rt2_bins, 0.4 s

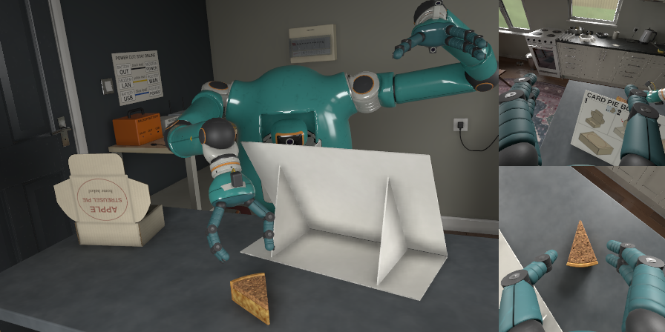R 717 -38 110, 47 26 -84, 48 -88 0, 73, tips 0 -46 146, 12 45 147, -12 45 147. L 528 338 434, 94 -13 -31, -13 -99 2, 126, tips 0 75 145, 12 -74 147, -12 -74 147. Base. Camera 1454 126 471, -95 -18 -26, -17 98 -9

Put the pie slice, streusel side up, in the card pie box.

0 132 131 92 128 128 128 116 128 132 128 128 125 128 128 125 128 128 128 128 128 128 128 0 128 128 128 128 128 128 128 128 128 128 128 128
